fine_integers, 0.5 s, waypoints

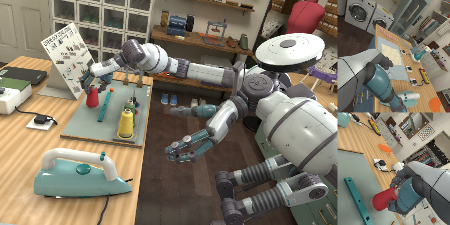R 933 -59 981, 33 -11 -94, 82 53 22, 38, tips 20 28 153, 34 86 155, 9 86 154. L 603 434 1163, 89 -13 -43, -4 -97 22, 119, tips 21 14 152, 30 -130 154, 6 -130 154. Base. Camera 684 951 1523, -9 -85 -51, -98 0 18
93338,-5888,98145,13798,24296,943,3753,2040,2788,15296,3371,8593,15460,903,8570,15413,60290,43359,116288,24860,1303,15447,11900,2139,1351,15194,2991,-12959,15360,576,-13010,15448,0,0,0

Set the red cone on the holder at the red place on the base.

92617,-5881,100737,13807,24308,926,2191,2228,4113,15028,3301,7973,15322,904,8035,15228,60319,43352,116294,24861,1303,15450,11900,2135,1348,15195,2991,-12955,15361,576,-13006,15449,-15,7,-2
